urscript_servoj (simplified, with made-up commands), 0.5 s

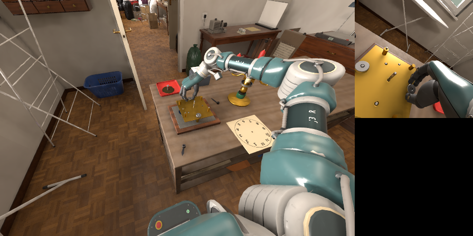R joints 103 56 -112 75 -44 67 106, 572 -260 930, -1 1 -100, 16 99 0, 22, tips 15 25 125, 24 61 125, 6 64 125, -10 43 56, -22 42 51. Torso joints 640. Base. Head -20 50. Camera 126 -31 1356, 60 -22 -77, -34 -94 0
servoj([1.7895, 0.9792, -1.9620, 1.3174, -0.7667, 1.1691, 1.8522])
rq_move(196)
set_thumb([0.015, 0.025, 0.125])
set_index([0.024, 0.061, 0.125])
set_middle([0.006, 0.064, 0.125])
set_ring([-0.010, 0.043, 0.056])
set_little([-0.022, 0.042, 0.051])
set_torso([0.640])
set_base([0.000, 0.000, 0.0000])
set_head([-0.3479, 0.8737])

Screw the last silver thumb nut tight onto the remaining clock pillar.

servoj([1.7911, 0.9848, -1.9620, 1.3240, -0.7705, 1.1615, 1.8470])
rq_move(163)
set_thumb([0.015, 0.021, 0.124])
set_index([0.024, 0.071, 0.125])
set_middle([0.006, 0.070, 0.125])
set_ring([-0.010, 0.041, 0.062])
set_little([-0.021, 0.041, 0.055])
set_base([0.000, 0.000, -0.0003])
